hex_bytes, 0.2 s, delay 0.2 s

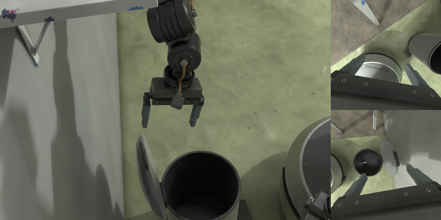R -72 878 597, -24 94 -22, -95 -28 -15, 110. L 301 1080 385, 0 100 0, -77 0 64, 110. Camera 1586, -8 81 58, 100 9 0

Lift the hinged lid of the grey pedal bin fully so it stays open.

done
